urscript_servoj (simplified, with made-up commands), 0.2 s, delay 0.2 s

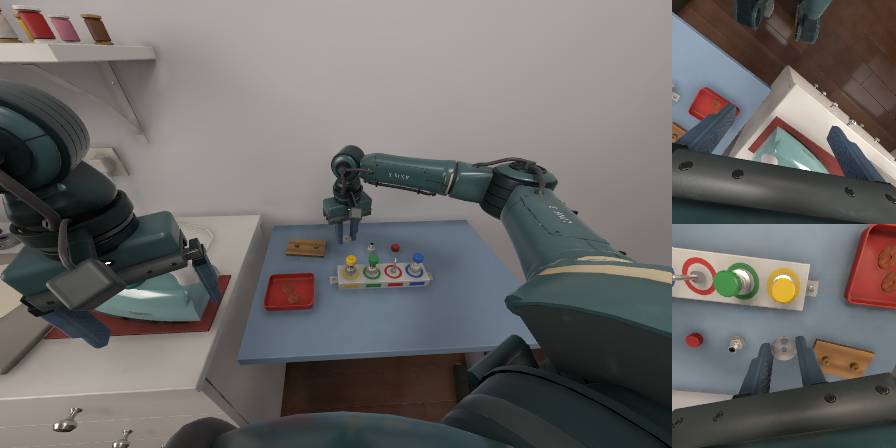R joints 84 52 -85 93 -94 90 -133, 495 -284 105, 0 -1 -100, 11 99 -1, 28. L joints 104 31 -80 117 -72 99 -91, 343 75 247, 0 0 -100, 0 100 0, 110. Torso joints 357. Base. Camera 106 -41 499, 70 -38 -61, -48 -88 0
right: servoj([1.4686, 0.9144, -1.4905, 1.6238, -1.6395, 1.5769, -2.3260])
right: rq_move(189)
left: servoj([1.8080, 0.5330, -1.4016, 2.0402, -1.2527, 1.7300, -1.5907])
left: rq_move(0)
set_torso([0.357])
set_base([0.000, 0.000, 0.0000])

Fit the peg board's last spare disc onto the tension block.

right: servoj([1.4610, 1.2077, -1.4615, 1.8853, -1.6077, 1.5972, -2.3575])
right: rq_move(212)
set_base([0.000, 0.000, 0.0004])
